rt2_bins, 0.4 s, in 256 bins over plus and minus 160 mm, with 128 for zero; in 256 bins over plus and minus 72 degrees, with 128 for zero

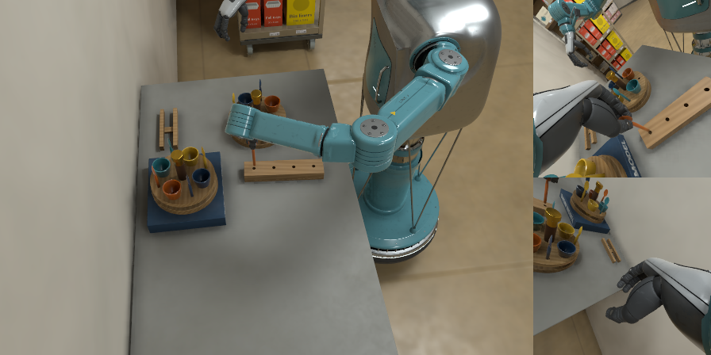R 541 -177 169, 0 0 -100, 87 49 0, 44, tips 15 17 125, 21 76 126, 5 76 125. L 529 234 138, 0 0 -100, 9 100 0, 1, tips 15 -37 124, 22 -53 126, 4 -54 125. Base. Camera 576 1094 1170, -5 -58 -81, -99 12 -2

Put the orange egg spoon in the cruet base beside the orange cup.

0 128 128 128 128 128 128 136 128 128 128 128 128 128 128 128 128 113 104 149 129 128 155 254 128 128 128 128 128 128 128 128 128 128 128 128
